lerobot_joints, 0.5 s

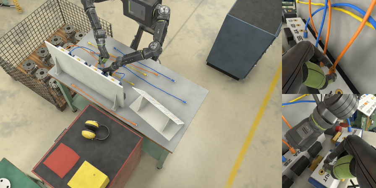R joints 111 14 -117 80 95 -34 -41, 622 9 1047, 65 -18 -74, -3 96 -26, 0, tips 15 42 124, 17 53 126, 6 44 68, -10 41 61, -21 40 55. L joints 80 22 -106 73 69 -27 -45, 640 57 861, 67 17 -72, 2 97 25, 3, tips 15 -34 124, 16 -58 126, 6 -45 63, -10 -43 56, -22 -42 51. Torso joints 445. Base. Camera 1391 815 2550, -42 -23 -88, -54 84 3
{"right_j1.pos": 110.6, "right_j2.pos": 14.4, "right_j3.pos": -117.4, "right_j4.pos": 79.8, "right_j5.pos": 95.1, "right_j6.pos": -33.9, "right_j7.pos": -41.3, "right_grip.pos": 0, "right_thumb_x.pos": 14.8, "right_thumb_y.pos": 41.5, "right_thumb_z.pos": 124.1, "right_index_x.pos": 17.1, "right_index_y.pos": 53.0, "right_index_z.pos": 125.9, "right_middle_x.pos": 6.2, "right_middle_y.pos": 43.6, "right_middle_z.pos": 67.9, "right_ring_x.pos": -9.6, "right_ring_y.pos": 40.9, "right_ring_z.pos": 60.9, "right_little_x.pos": -21.2, "right_little_y.pos": 40.3, "right_little_z.pos": 55.0, "left_j1.pos": 80.5, "left_j2.pos": 22.4, "left_j3.pos": -106.4, "left_j4.pos": 72.5, "left_j5.pos": 68.9, "left_j6.pos": -26.5, "left_j7.pos": -45.0, "left_grip.pos": 3, "left_thumb_x.pos": 15.5, "left_thumb_y.pos": -33.5, "left_thumb_z.pos": 124.3, "left_index_x.pos": 15.7, "left_index_y.pos": -58.0, "left_index_z.pos": 126.0, "left_middle_x.pos": 6.5, "left_middle_y.pos": -44.6, "left_middle_z.pos": 62.9, "left_ring_x.pos": -10.5, "left_ring_y.pos": -42.9, "left_ring_z.pos": 55.8, "left_little_x.pos": -21.9, "left_little_y.pos": -41.6, "left_little_z.pos": 51.0, "t1.pos": 445.3, "forward.pos": 0.0, "left.pos": 0.0, "turn_left.pos": 0.0}

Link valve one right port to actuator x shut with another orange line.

{"right_j1.pos": 110.6, "right_j2.pos": 14.4, "right_j3.pos": -117.4, "right_j4.pos": 79.7, "right_j5.pos": 95.2, "right_j6.pos": -33.9, "right_j7.pos": -41.4, "right_grip.pos": 0, "right_thumb_x.pos": 15.1, "right_thumb_y.pos": 46.1, "right_thumb_z.pos": 123.3, "right_index_x.pos": 17.3, "right_index_y.pos": 49.1, "right_index_z.pos": 124.8, "right_middle_x.pos": 6.1, "right_middle_y.pos": 43.6, "right_middle_z.pos": 68.1, "right_ring_x.pos": -9.7, "right_ring_y.pos": 41.1, "right_ring_z.pos": 60.8, "right_little_x.pos": -20.9, "right_little_y.pos": 40.3, "right_little_z.pos": 54.9, "left_j1.pos": 80.5, "left_j2.pos": 21.3, "left_j3.pos": -106.2, "left_j4.pos": 69.7, "left_j5.pos": 72.6, "left_j6.pos": -26.2, "left_j7.pos": -48.9, "left_grip.pos": 0, "left_thumb_x.pos": 16.5, "left_thumb_y.pos": -48.6, "left_thumb_z.pos": 119.2, "left_index_x.pos": 18.7, "left_index_y.pos": -43.0, "left_index_z.pos": 121.0, "left_middle_x.pos": 6.4, "left_middle_y.pos": -44.1, "left_middle_z.pos": 63.5, "left_ring_x.pos": -10.2, "left_ring_y.pos": -42.6, "left_ring_z.pos": 55.8, "left_little_x.pos": -21.4, "left_little_y.pos": -41.3, "left_little_z.pos": 51.3, "t1.pos": 445.3, "forward.pos": -0.2, "left.pos": 0.0, "turn_left.pos": 0.0}
